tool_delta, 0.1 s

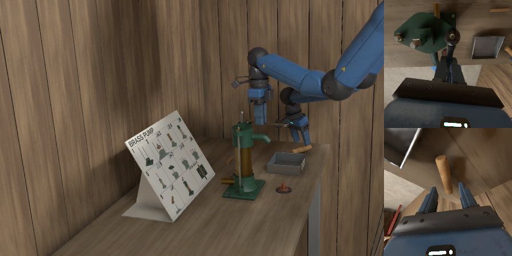R 436 651 1982, 28 94 19, -56 0 83, 52. L 217 459 1656, 2 100 1, 56 -2 83, 13. Base. Camera 1497, -2 27 96, 100 6 0

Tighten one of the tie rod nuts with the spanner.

R502499498500500500500 L502486499502500507487 B500500500
